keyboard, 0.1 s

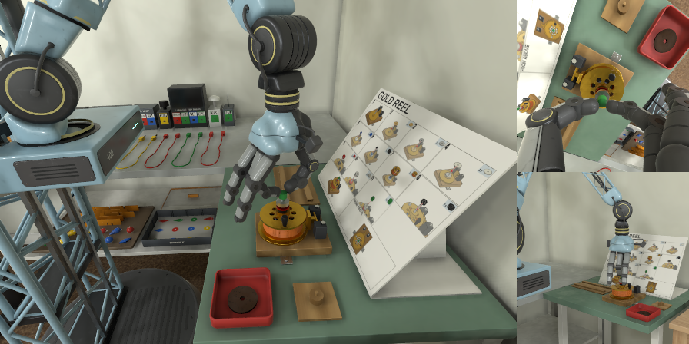R 37 304 472, 0 100 0, -90 0 -44, 10, tips 0 -18 158, 30 106 170, 0 15 160, -30 106 170. Camera 420, -2 47 88, 100 4 0

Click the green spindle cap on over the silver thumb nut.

> x10
